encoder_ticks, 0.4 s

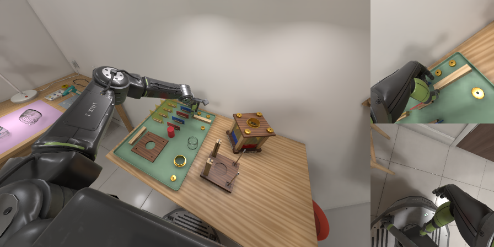R joints -35 14 -4 41 -93 9 -134, -63 -312 445, 37 52 -77, -38 -67 -64, 96, tips 15 -12 123, 21 106 124, 4 106 125, -13 107 122, -28 104 102. L joints 94 25 -122 70 73 -35 54, 647 153 900, -1 0 -100, -99 15 1, 18, tips 15 -24 124, 15 -71 126, 6 -43 74, -10 -40 66, -21 -39 59. Torso joints 457. Base. Head 19 48. Camera 95 25 1424, 63 22 -74, 32 -95 0
1647,2202,2003,2516,991,2145,527,96,15,-12,123,21,106,124,4,106,125,-13,107,122,-28,104,102,3120,2336,655,2848,2873,1652,2663,18,15,-24,124,15,-71,126,6,-43,74,-10,-40,66,-21,-39,59,457,0,0,2048,2262,2594

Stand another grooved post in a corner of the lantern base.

1647,2202,2004,2516,991,2145,527,96,15,-12,123,21,106,124,4,106,125,-13,107,122,-28,104,102,3081,2325,656,2821,2844,1673,2678,18,15,-24,124,15,-71,126,6,-44,74,-10,-40,66,-21,-39,59,457,0,0,2048,2262,2594
